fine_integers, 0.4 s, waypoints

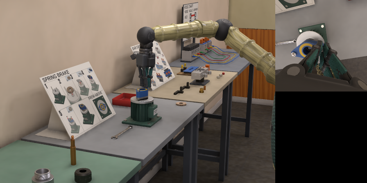R 779 -192 180, 0 1 -100, -65 -76 -1, 6. Camera 414 1890 680, 18 -95 -25, -98 -19 0
77909,-19204,18039,-29414,10877,-5,557

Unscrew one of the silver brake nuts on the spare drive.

77925,-19240,17808,-31360,-1905,-69,0
